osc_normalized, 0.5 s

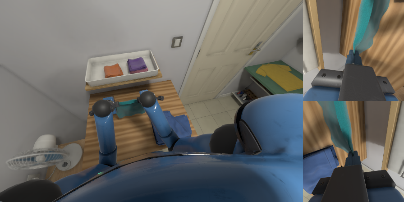R 487 -67 1070, 60 0 -80, 80 1 60, 5. L 488 129 1069, 59 -1 -81, -81 0 -59, 5. Base. Camera 98 -18 1630, 53 -14 -84, -26 -97 0

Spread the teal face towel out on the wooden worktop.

[-0.144, 0.310, -0.078, 0.012, 0.067, -0.015, 0.94, -0.139, 0.311, -0.075, 0.013, 0.068, 0.003, 0.93, 0.000, 0.000, 0.000]
